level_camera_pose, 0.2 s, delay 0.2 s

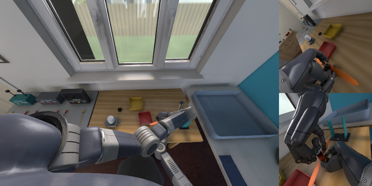R 178 745 290, -24 53 82, 96 0 28, 4, tips 15 33 124, 16 59 125, 7 45 63, -10 43 56, -22 42 51. L 176 699 296, 0 100 -1, 95 0 -33, 28, tips 15 -25 124, 24 -68 125, 6 -68 125, -10 -40 66, -21 -39 60. Base. Camera 786, 0 78 63, 100 0 0
R545686322476553582596500528004t500500500i500500500m500500500r500500500l500500500 L544675324500600499595500467028t500500500i500500500m500500500r500500500l500500500 B500500500

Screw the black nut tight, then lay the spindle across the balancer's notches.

R545686322476553582596500528000t504531486i507467482 L544675324500600500594500467020t500495500i500504500m500504500l501499500
